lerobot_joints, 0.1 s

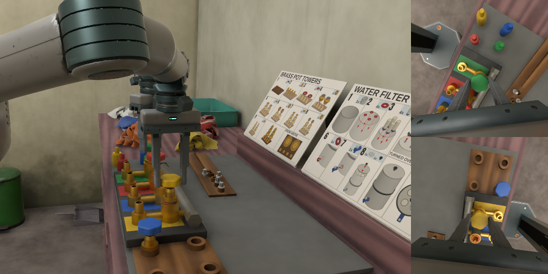R joints 114 47 -112 121 -79 78 -22, 516 -235 959, 1 1 -100, -100 -2 -1, 50. L joints 99 27 -93 114 97 -87 32, 518 72 953, 0 0 -100, 81 59 0, 51. Torso joints 649. Base. Camera 344 -1045 1277, 29 92 -25, 96 -29 4
{"right_j1.pos": 114.1, "right_j2.pos": 47.3, "right_j3.pos": -112.3, "right_j4.pos": 120.7, "right_j5.pos": -78.8, "right_j6.pos": 77.7, "right_j7.pos": -21.8, "right_grip.pos": 39, "left_j1.pos": 99.0, "left_j2.pos": 27.5, "left_j3.pos": -93.3, "left_j4.pos": 114.4, "left_j5.pos": 97.4, "left_j6.pos": -87.1, "left_j7.pos": 32.4, "left_grip.pos": 40, "t1.pos": 649.0, "forward.pos": 0.0, "left.pos": 0.0, "turn_left.pos": 0.0}

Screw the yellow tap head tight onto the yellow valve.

{"right_j1.pos": 115.7, "right_j2.pos": 46.6, "right_j3.pos": -114.7, "right_j4.pos": 120.4, "right_j5.pos": -77.9, "right_j6.pos": 76.4, "right_j7.pos": 15.7, "right_grip.pos": 31, "left_j1.pos": 97.4, "left_j2.pos": 27.3, "left_j3.pos": -91.6, "left_j4.pos": 114.0, "left_j5.pos": 96.5, "left_j6.pos": -89.2, "left_j7.pos": -7.5, "left_grip.pos": 31, "t1.pos": 649.2, "forward.pos": 0.1, "left.pos": 0.0, "turn_left.pos": 0.0}
